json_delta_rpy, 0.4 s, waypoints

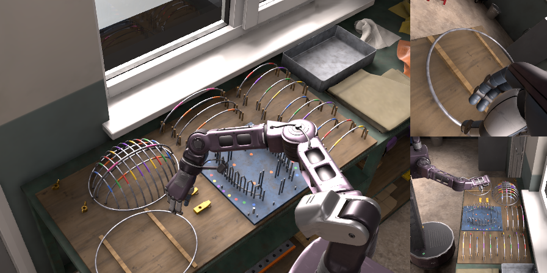R 518 -170 72, 0 0 -100, -1 100 0, 20, tips 13 23 105, 20 56 105, 5 55 105, -8 34 56, -17 33 50. Base. Camera -7 501 1269, 39 -56 -73, -81 -59 3

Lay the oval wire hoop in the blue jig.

{"arm": {"position": {"x": 0.0, "y": -0.8, "z": -6.7}, "rotation": {"roll": -0.3, "pitch": -0.2, "yaw": 0.1}, "thumb": {"thumb_x": 0.2, "thumb_y": 0.0, "thumb_z": 0.0}, "index": {"index_x": 0.0, "index_y": 0.2, "index_z": 0.0}, "middle": {"middle_x": 0.0, "middle_y": 0.1, "middle_z": 0.0}, "ring": {"ring_x": -0.1, "ring_y": 0.1, "ring_z": 0.2}, "little": {"little_x": -0.5, "little_y": -0.1, "little_z": -0.4}}, "base": {"forward": -0.2, "left": -0.2, "turn_left": 0.0}}
